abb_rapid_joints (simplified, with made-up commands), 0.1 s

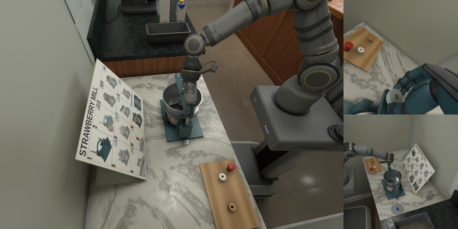R joints 32 33 36 96 22 53 -95, 491 83 194, 0 0 -100, 15 99 0, 20, tips 12 23 105, 20 56 105, 6 55 105. Torso joints 576. Base. Camera 566 455 666, -2 -60 -80, -100 0 3
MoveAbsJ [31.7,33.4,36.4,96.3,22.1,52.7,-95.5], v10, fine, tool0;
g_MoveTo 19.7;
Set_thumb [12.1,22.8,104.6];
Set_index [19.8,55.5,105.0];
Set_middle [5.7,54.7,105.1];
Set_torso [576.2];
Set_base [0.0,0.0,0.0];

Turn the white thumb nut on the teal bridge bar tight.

MoveAbsJ [31.3,20.7,34.4,112.5,33.3,29.0,-75.5], v800, fine, tool0;
g_MoveTo 4.9;
Set_thumb [15.0,41.4,99.0];
Set_index [18.7,48.4,103.1];
Set_middle [5.3,47.2,102.2];
